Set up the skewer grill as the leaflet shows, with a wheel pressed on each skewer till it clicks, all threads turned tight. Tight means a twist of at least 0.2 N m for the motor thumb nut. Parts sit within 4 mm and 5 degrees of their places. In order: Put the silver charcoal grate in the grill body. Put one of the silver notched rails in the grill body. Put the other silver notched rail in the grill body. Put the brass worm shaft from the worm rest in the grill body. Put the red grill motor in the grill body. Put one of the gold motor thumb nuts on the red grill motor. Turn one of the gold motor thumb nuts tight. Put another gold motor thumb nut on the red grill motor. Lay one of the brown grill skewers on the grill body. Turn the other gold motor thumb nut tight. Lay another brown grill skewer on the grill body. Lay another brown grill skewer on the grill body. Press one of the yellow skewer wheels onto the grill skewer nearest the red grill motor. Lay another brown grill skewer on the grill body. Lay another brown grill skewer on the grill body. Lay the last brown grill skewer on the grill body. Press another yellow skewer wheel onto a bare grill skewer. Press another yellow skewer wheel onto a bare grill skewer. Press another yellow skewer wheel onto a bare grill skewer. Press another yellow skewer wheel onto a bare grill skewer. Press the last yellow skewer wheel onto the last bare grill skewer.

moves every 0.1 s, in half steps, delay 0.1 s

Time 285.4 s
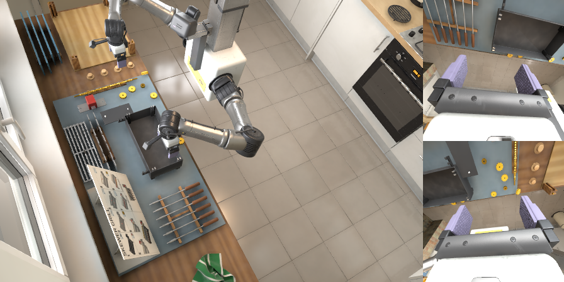C560 R438815524500600500454500589094e436782605 L502815415500600500454500589094e581788413

hold
B500500504
B500501513
B500502527
B500503541
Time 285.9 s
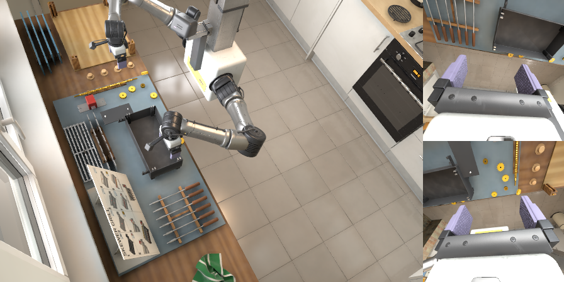C560 R439815521500600500452500588094e435782603 L505815414500600500452500588094e583788413

B500504554
B500504564
B501505571
B501505576
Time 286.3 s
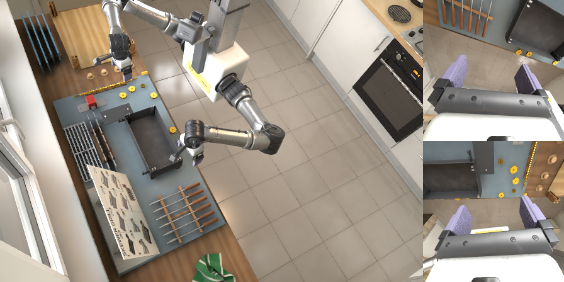C560 R446815502500600500438500579094e430782584 L529815407500600500438500579094e604788418

B501506579
B501506579
B502505576
B502504570
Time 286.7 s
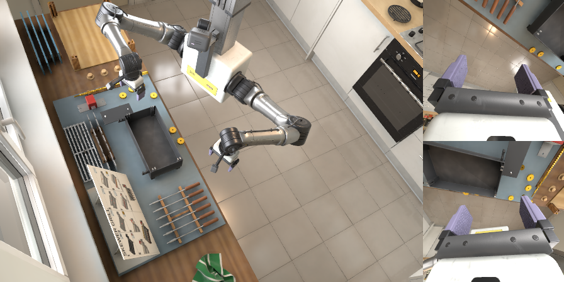C560 R462815477500600500422500563094e427782554 L563815403500600500422500563094e634788430

B502504563
B502504553
B501503540
B501501527
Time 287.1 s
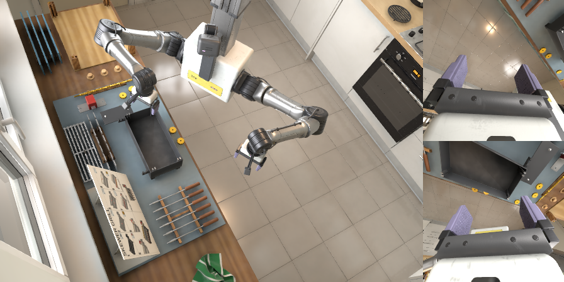C560 R476815460500600500413500549094e430782528 L589815404500600500413500549094e655788445

B501500513
hold
hold
hold
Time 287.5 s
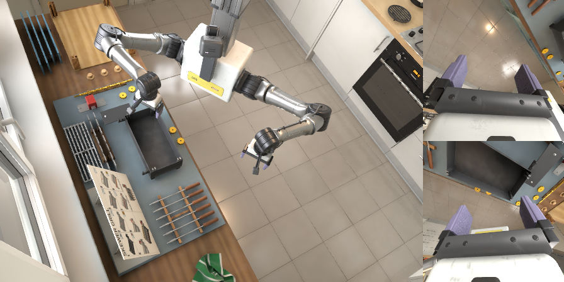C560 R479815457500600500411500546094e431782522 L594815405500600500411500546094e660788449

hold
hold
R496504499500504500500
R489510499500508500460
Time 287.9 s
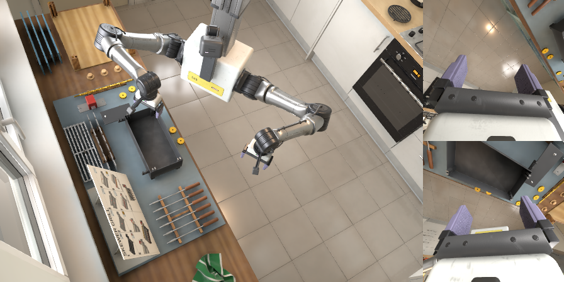C560 R479815457500600500411500546094e431782522 L594815405500600500411500546094e660788449

R479518497500516500460
R467526494500526500460
R459534492500534500500
R452540491500538500500
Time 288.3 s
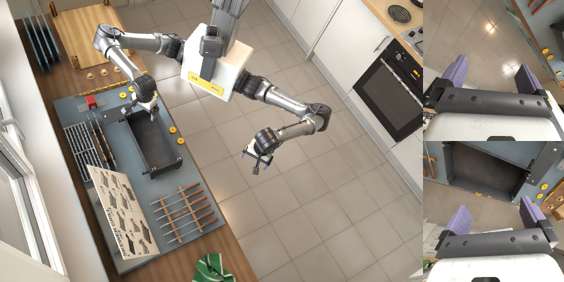C560 R474819456500600500419500558091e429784523 L594815405500600500411500546094e660788449

R451542492500538500460
R451542492500538500460
R452542491500540500461e485514514
R450544490500540500500e486514512
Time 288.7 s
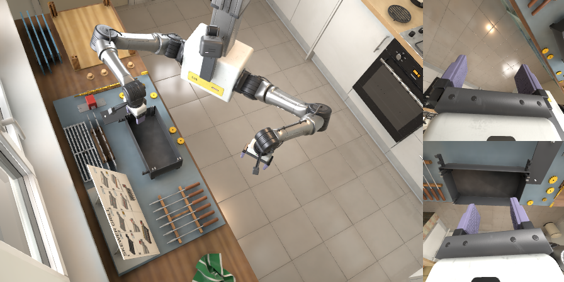C560 R464828455500600500437500578055e425789526 L594815405500600500411500546094e660788449

R450542490500540500500e486516512
R451542492500538500500
R451542492499538502500
R451542492500538502500
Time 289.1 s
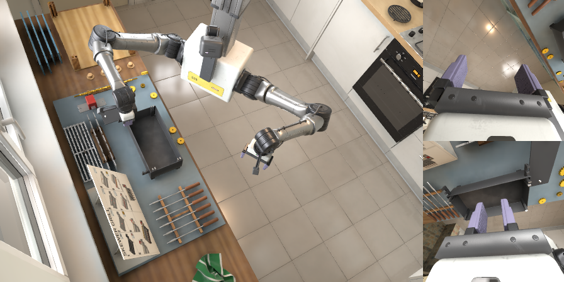C560 R454836453500600500462500592030e422792528 L594815405500600500411500546094e660788449

R450542490500540500500
R450542490500540500500
R451540492498540500500
R451542492500538500500
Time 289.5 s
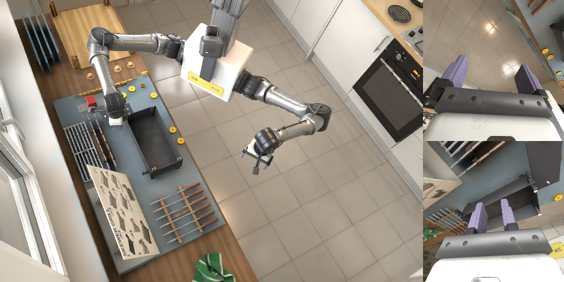C560 R442846451500600500493500600030e419798529 L594815405500600500411500546094e660788449

R451542492500538500500e494514501
R451542492500540500500
R451542492498540500500
R451544492500540500500
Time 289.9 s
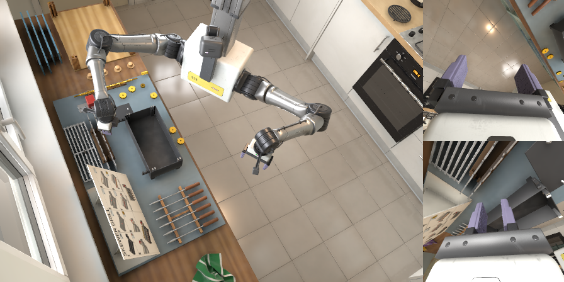C560 R433854449500600500518500598030e418800529 L594815405500600500411500546094e660788449

R452542489500538500500
R452542489500538500500
R450540490500538502500
R451542492500540502500
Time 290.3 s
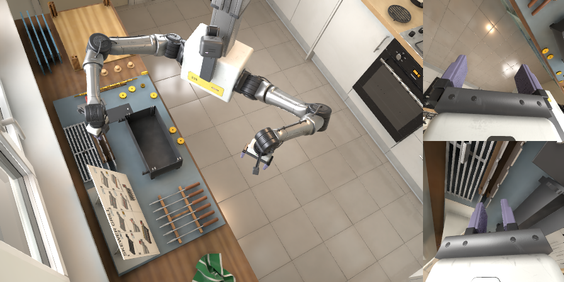C560 R423863447501600500544500590030e417805528 L594815405500600500411500546094e660788449

R451542492498540500500
R451542492498540500500
R451542492500538500500
R452542491500538500500
